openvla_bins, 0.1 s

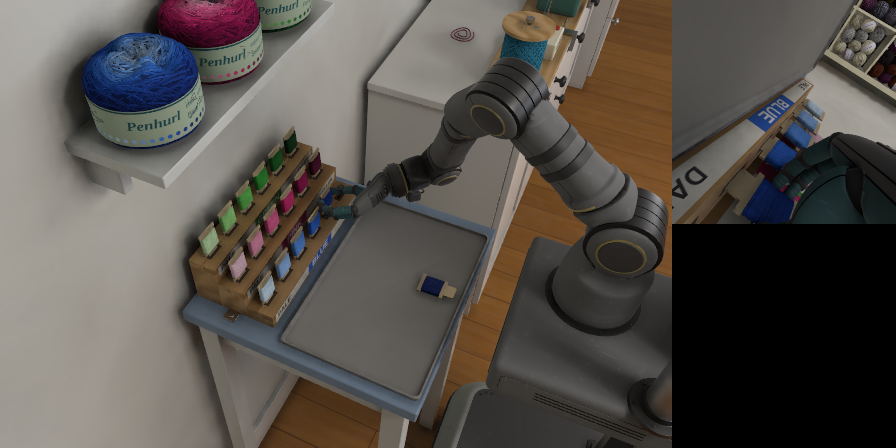R -12 -46 1199, -88 -10 47, -40 69 -60, 30, tips 12 18 104, 18 61 105, 3 61 105. Base. Camera 922, 0 -68 -74

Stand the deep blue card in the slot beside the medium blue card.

128 130 130 128 128 128 48 128 128 128 128 128 128 128 128 128 128 128 128
